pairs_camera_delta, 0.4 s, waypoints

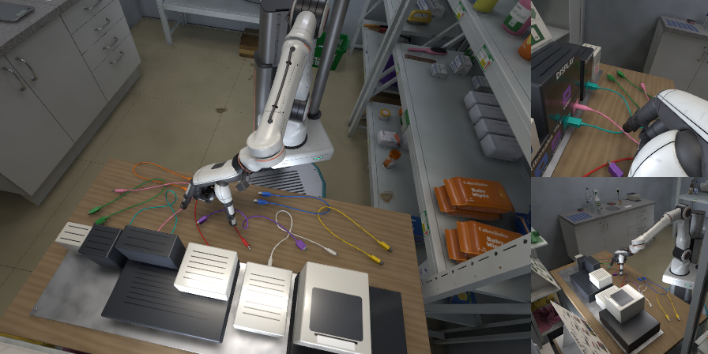R -175 108 793, -18 82 54, -94 -30 14, 99, tips 22 -16 175, 22 147 177, 9 62 106, -14 57 93, -31 56 84. Base. Camera 810, 5 -57 -82

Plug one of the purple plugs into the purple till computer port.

position x=+12 y=-7 z=+19 rotation rx=-2.4 ry=+3.0 rz=+6.1 grip=-19 thumb thumb_x=+0 thumb_y=+14 thumb_z=+1 index index_x=+0 index_y=-13 index_z=+1 middle middle_x=+0 middle_y=+0 middle_z=+0 little little_x=+1 little_y=+0 little_z=-1 | base forward=+0 left=+0 turn_left=+0.0
